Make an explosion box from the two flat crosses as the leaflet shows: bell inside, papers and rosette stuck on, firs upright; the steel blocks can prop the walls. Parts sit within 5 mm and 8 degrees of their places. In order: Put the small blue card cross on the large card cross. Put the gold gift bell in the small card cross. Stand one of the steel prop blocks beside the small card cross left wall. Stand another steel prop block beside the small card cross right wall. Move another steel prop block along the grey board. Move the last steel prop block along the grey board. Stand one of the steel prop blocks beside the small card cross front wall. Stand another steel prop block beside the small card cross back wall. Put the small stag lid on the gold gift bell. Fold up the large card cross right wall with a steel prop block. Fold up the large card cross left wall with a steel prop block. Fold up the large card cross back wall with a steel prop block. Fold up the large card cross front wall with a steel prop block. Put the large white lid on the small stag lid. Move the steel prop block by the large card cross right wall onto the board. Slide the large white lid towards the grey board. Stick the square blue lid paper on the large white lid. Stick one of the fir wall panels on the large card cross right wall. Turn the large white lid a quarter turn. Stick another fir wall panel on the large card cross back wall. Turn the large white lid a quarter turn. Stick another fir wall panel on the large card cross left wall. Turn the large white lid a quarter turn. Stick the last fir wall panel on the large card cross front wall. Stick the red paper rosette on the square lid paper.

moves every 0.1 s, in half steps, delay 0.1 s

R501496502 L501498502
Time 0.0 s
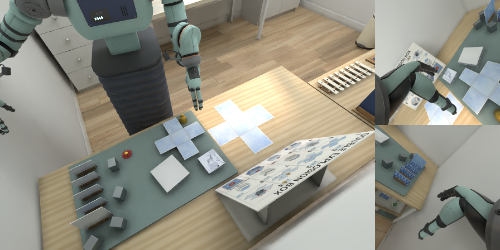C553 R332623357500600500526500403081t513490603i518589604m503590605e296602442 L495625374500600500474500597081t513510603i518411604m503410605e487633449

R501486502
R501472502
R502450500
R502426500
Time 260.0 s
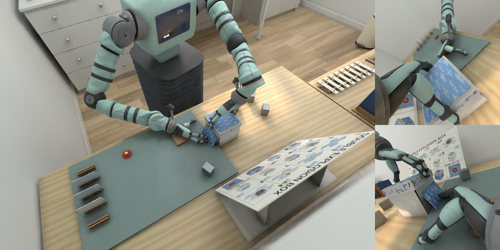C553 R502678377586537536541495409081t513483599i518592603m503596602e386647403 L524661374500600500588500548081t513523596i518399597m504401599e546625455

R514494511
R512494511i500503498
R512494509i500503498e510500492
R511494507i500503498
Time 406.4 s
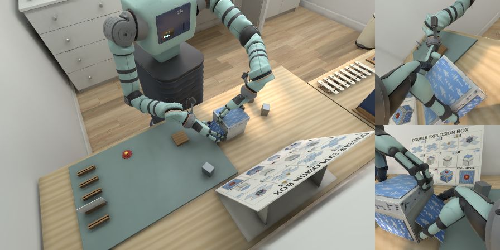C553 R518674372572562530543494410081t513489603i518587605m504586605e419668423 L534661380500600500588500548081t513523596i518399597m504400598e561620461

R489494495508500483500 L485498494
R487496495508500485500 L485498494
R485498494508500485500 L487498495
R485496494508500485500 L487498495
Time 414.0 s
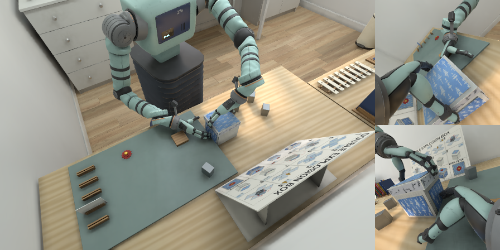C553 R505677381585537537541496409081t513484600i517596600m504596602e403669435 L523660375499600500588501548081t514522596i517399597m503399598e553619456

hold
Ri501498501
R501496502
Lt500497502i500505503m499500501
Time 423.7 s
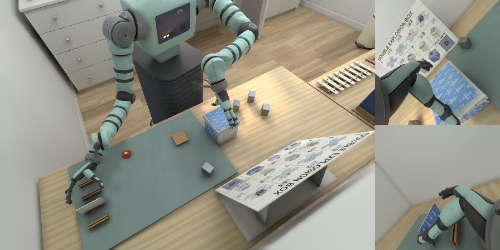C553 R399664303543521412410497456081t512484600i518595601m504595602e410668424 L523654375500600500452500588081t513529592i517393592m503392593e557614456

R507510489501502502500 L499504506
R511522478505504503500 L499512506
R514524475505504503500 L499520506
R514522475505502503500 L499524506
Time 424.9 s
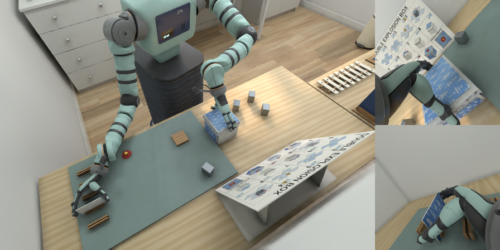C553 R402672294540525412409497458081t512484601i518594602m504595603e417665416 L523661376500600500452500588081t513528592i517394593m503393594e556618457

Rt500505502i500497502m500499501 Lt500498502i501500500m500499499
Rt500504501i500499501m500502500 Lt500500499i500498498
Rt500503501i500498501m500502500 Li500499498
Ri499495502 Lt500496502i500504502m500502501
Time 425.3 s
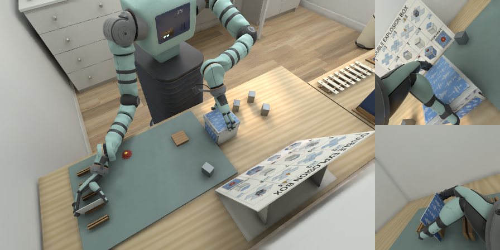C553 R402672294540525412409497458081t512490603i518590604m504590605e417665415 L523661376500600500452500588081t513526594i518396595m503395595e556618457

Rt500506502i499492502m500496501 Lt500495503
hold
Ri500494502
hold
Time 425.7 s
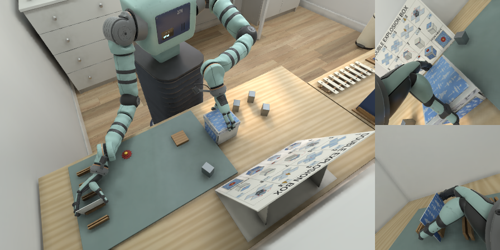C553 R402672294540525412409497458081t512489603i518588604m504588605e417665416 L523661376500600500452500588081t513524595i518398596m503398597e556618457

hold
hold
R500490500
R502484500
R502478500
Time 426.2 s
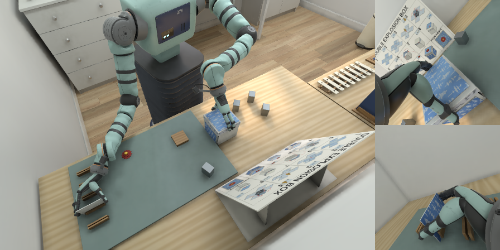C553 R402671294540526412409497458081t512489603i518589604m504588605e417665416 L523661376500600500452500588081t513523596i518398596m503398597e556618457

R502472500
R500472500t504507502
R500476500
R500484500
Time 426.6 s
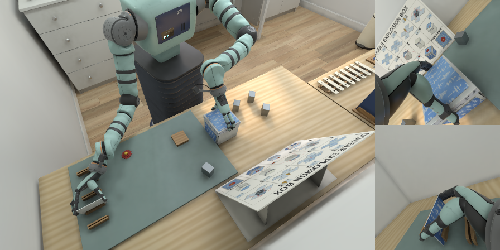C553 R402668294540526412409497458081t510489603i517588605m504587605e417665415 L523661376500600500452500588081t513523596i518398596m503398597e556618457

R500488500
Rt502507502i500496501m499497500
Rt500505501m500496500
Lt499499500i500504502
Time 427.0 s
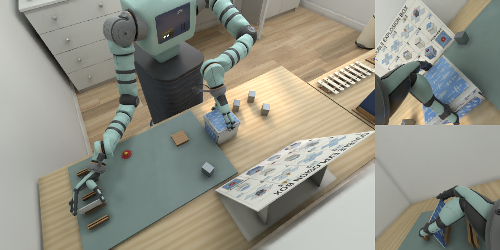C553 R403666294540526412409497458081t513493604i518583606m503589605e417665415 L523661376500600500452500588081t513523596i518398596m503398597e556618457

Rt499504501
hold
R500494502
Lt501500501i500504503
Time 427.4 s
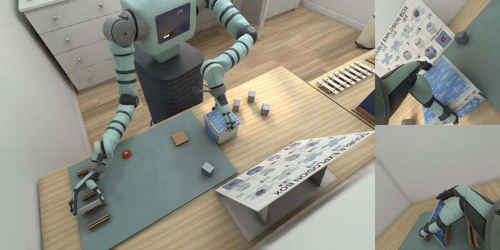C553 R402666294540525412409497458080t513493604i518582606m503588605e416665415 L523661376500600500452500588081t512521596i518398596m503398597e556618457

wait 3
Rt499503501m501496501
Rt500501500m500499500
Rt501500500m500501500
Rt500499500i500501500
Rt500498500i500502500m500502500
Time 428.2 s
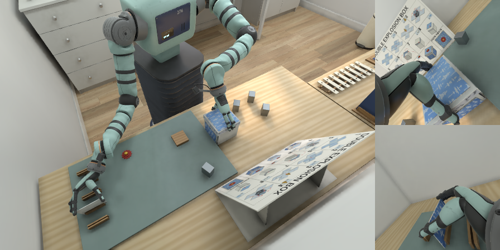C553 R402666294540525412409497458081t513491604i518582606m503589605e416665415 L523661376500600500452500588081t513523596i518398597m503398597e556618457

Rt500498499i500503499m500503499
Rt500496499i500505498m500505498
Rt500491495i500512494m500508495
Rt500493496m501505497
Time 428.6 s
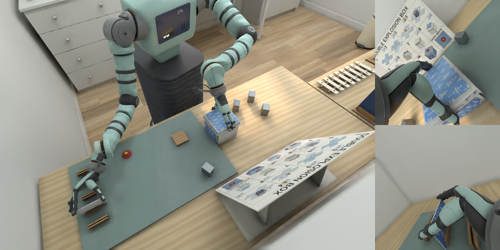C553 R402666294540525412409497458081t513488603i518584606m503593604e416665415 L523661376500600500452500588081t513523596i518398597m503398597e556618457

Ri500510495
Ri500506496
Ri500504497
Ri500504497
R499502504498500500500
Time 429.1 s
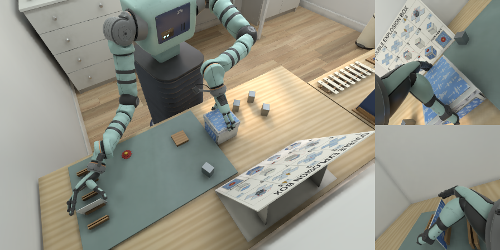C553 R402666294540525412409497458081t513483599i517593603m504597601e417665415 L523661376500600500452500588081t513523596i518398597m503398597e556618457

R499510504
R499516504497502497500
R499518504495502497500
R501516504
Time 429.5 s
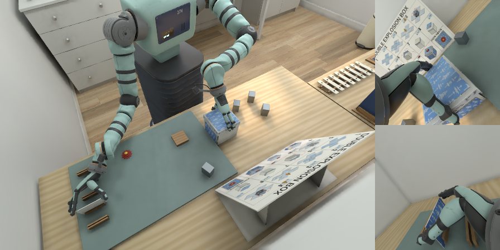C553 R402668294540524411409497458081t513482599i517593603m504597601e418665415 L523661376500600500452500588081t513523596i518398597m503398597e556618457

R499510504
R499504504
hold
hold
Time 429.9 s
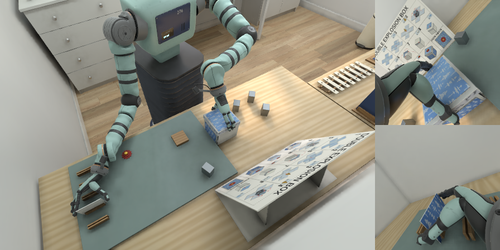C553 R402672294540522411409497459081t513482599i517593602m504597601e419666416 L523661376500600500452500588081t513523596i518398597m503398597e556618457

Rt500502502i501498501m500498502
Rt500507504i500491503m500492504
Rt500511505m500487504
Rt500512504i500494502m500488503
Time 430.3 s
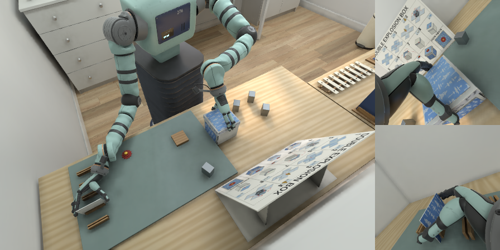C553 R402672294540522411409497459081t513485601i518588604m504593604e419666416 L523661376500600500452500588081t513523596i518398597m503398597e556618457

Rt500501500m500496501
hold
Rt500503501i500493502m500499500
Ri500495501m500498500
Rt500505502
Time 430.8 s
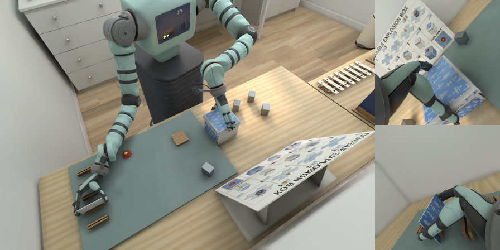C553 R402672294540522411409497459081t513488602i518586605m504586605e419666416 L523661376500600500452500588081t513523596i518398597m503398597e556618457

hold
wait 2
R500496502495500497500
R499496504491500496500
R499494506491500496500
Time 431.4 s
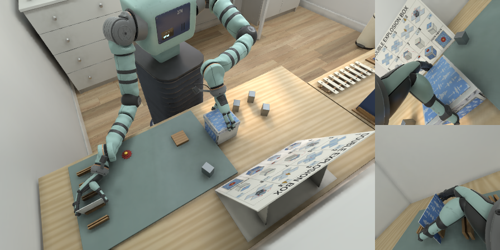C553 R402672295540519410409497459081t512488603i518586605m504585605e419666416 L523661376500600500452500588081t513523596i518398597m503398597e556618457

R499494506493500496500
R499492504
R500488502
R501482502
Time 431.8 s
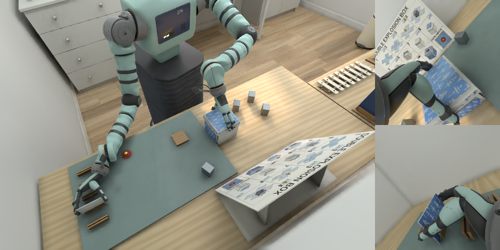C553 R402671295541515410409497459081t512488603i518586605m504585605e419666416 L523661376500600500452500588081t513523596i518398597m503398597e556618457

R501476502
R500476502
R500478502
R501484502
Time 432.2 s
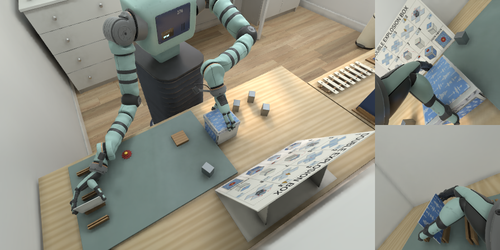C553 R402667295540515410409497459081t512488603i518586605m504585605e418666416 L523661376500600500452500588081t513523596i518398597m503398597e556618457

hold
hold
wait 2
R512486511 L512498511
R528476519e519506515 L525498518500504500500
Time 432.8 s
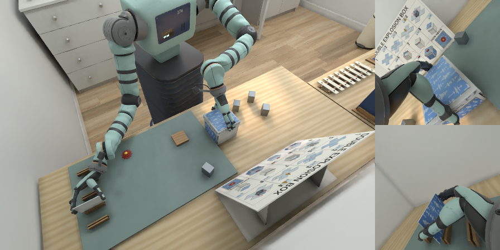C553 R402666295540515410409497459081t512488603i518586605m504585605e418666416 L523661376500600500452500588081t513523596i518398597m503398597e556618457

R547474527t502505501e534508520 L525498518500520500500
R560474534e551508528 L522498513500536500500
R579478547e571508539 L518498510500542500500
R592484554500498500500e568508551 L514498509500544500500
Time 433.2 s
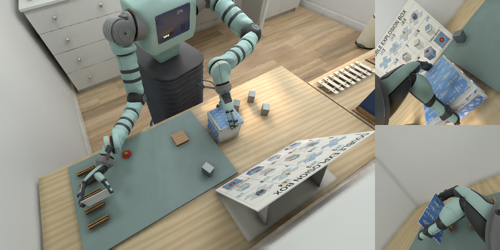C553 R411661300540515410409497459081t514489603i518586605m504585605e426668421 L527661379500600500465500594081t513524596i518398597m503398597e563618462

R588490555502482500500t499503501e502512554 L512498509502544500500
R580496555501464502500e433516550 L508498508501544502500
R577504559503452503500 L503498507500544502500
R580506562505448503500 L503498505500544500500
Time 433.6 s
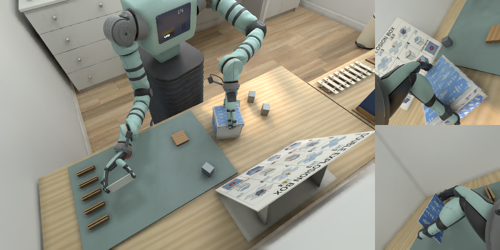C553 R431659312551517416415497448081t514489603i518586605m504586605e428670433 L530661380500600500497500600081t514524596i517398597m503398597e568617467

R584506565507446506500 L503498505500544500500
R586508565505444505500 L503498503500544502500
R587508565505444505500 L501498502500544500500
R586508563504446507500 L496498501500544500500
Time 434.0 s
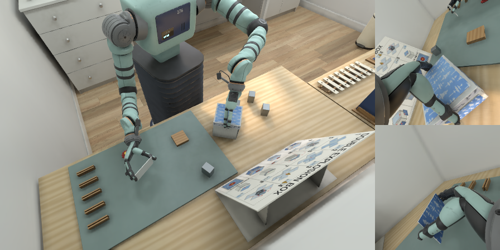C553 R450661326578522441441497420081t513488603i518586605m504585605e407670438 L531661381500600500530500595081t514524596i517398597m503398597e571617469

R586508563504446507500 L494498499500544500500
R586506563503444507500t499504501 L492498498500544500500
R588506563502444509500 L490498498500544500500
R588508563502446509500 L490498498500544500500
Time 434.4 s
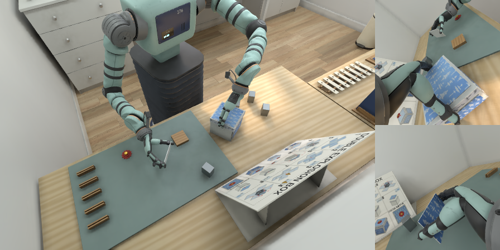C553 R471663340593527476476497403081t513488603i518586605m504585605e390663431 L530661380500600500560500580081t514524596i517398597m503398597e568617467

R588508563502446509500 L489498495500544500500
R586506563500446508500 L487498495500542500500t498498501i501504502
R583506560500448508500 L485498494500532500500
R578504555498452508500 L483498494500520498500
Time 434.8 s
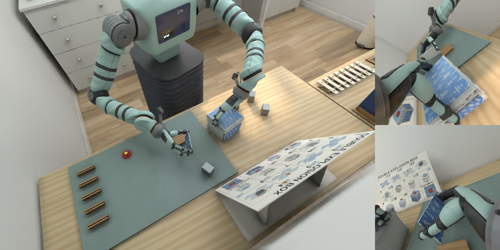C553 R491665355593533514516497401081t512489603i518586605m504585605e384652411 L527661378500600500583500556081t513524596i517398597m503398597e562617461

R556502540499464506500 L483498494500510498500
R531500524499478506500 L485498494
R514498511499488504500
hold
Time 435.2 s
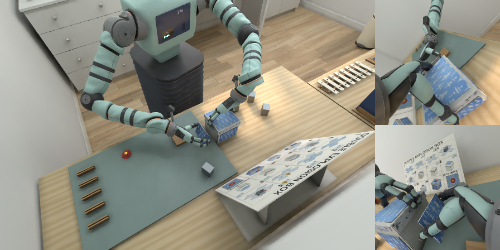C553 R504667365585537537541497409081t512489603i518586605m504585605e389640394 L523661376500600501588500548081t512524596i518399597m503398597e557616457

R500496502
hold
L500498502t501498500i499503501
hold
hold
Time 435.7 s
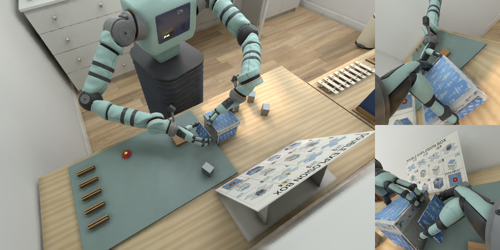C553 R504667365584538539543498410081t512489603i518586605m504585605e389638392 L523661376500600500588500548081t513523596i518399597m503398597e557616457

hold
hold
R500498502
hold
R501498502
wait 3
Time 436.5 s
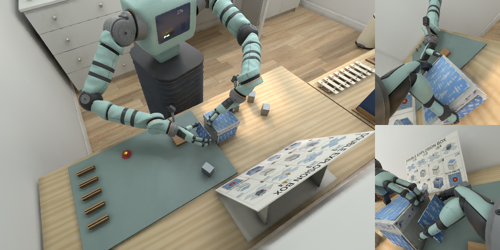C553 R504667365584538539543498410081t512489603i518586605m504585605e389638391 L523661376500600500588500548081t513522596i518399596m503398597e557616457

R508504510500502498500
R514512518502502499500
R516516520502502499500 L499498504
R516514518
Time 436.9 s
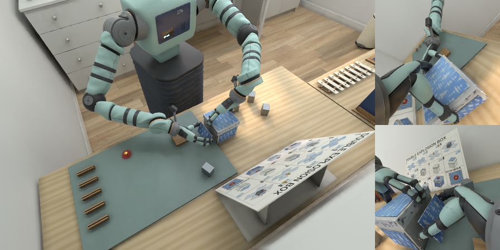C553 R506669367585537539542498409081t512489603i518586605m504585605e390641394 L523661376500600500588500548081t513522596i518399596m503398597e557616457

R513510513500502500500
R508508508t500503501i499497501
Rt500501500i500499500m500499500
R501500502t500499500i500501500m500501500
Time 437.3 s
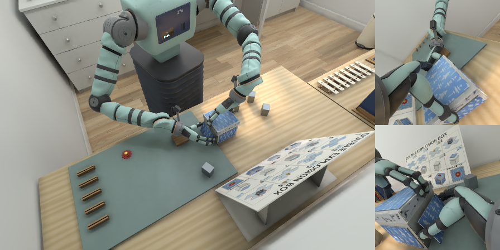C553 R509672369585536538541498409081t512488603i517586605m504585605e393646397 L523661376500600500588500548081t513522596i518399596m503398597e557616457

Rt500499500m500502500
Rt500498500i500502500m500503500
Rt500498499i500502499m500503500
Rt500496498i500504498m500506498
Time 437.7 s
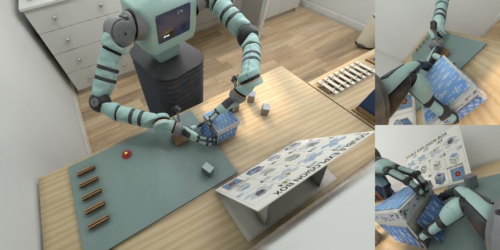C553 R509672369585536538541498409081t512486602i518588604m504588605e393647397 L523661376500600500588500548081t513522596i518399596m503398597e557616457

Rt500495497i500508496m500508496
Rt500497498i500508496m500506497
R490496498t500500499
R479494493
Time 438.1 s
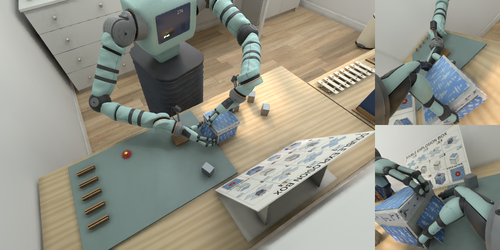C553 R509672369585536538541498409081t512481599i518592603m504595602e393647397 L523661376500600500588500548081t513522596i518399596m503398597e557616457

R471498500
R470506514i500503498
R472512533i500503498
R475518547500500502500i500503498
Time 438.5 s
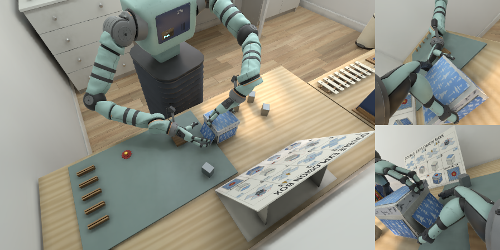C553 R503674370585536538541498409081t512483600i517592603m504595602e389644397 L523661376500600500588500548081t513522596i518399596m503398597e557616457

R479518546i500503498
R484516542t500501501i500503498
R497508530i500503498
R508500518i500503498
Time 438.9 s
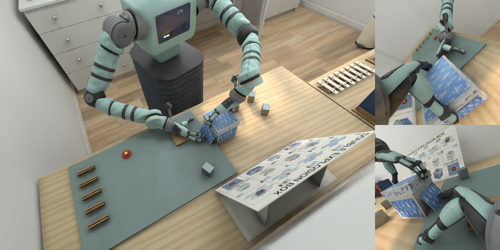C553 R499678379585537537541499409081t512483600i517592603m504595602e384649407 L523661376500600500588500548081t513522596i518399596m503398597e557616457

R513494513i501504498
R516492512
R516494512
R514494509i500503498
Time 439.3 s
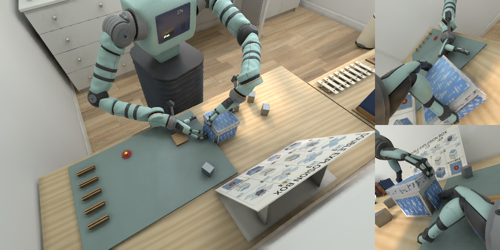C553 R502677381585537538541499409081t512484600i518592603m504595602e386652410 L523661376500600500588500548081t513522596i518399596m503398597e557616457

R512494509i500503498
R510494509i500503498
Ri500504497
Ri501504497
